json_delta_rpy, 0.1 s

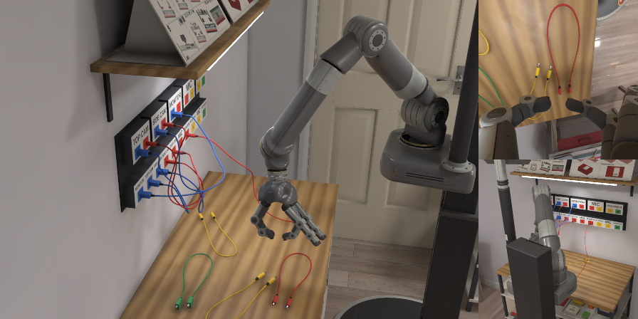R 393 478 933, -13 22 -97, -99 5 14, 24, tips 0 -25 158, 30 122 159, 0 23 160, -30 125 157. Base. Camera -7 1846 1852, 32 -85 -42, -93 -36 1

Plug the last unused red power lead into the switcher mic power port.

{"arm": {"position": {"x": -6.7, "y": 17.0, "z": -16.5}, "rotation": {"roll": -2.2, "pitch": -0.1, "yaw": 4.3}}}
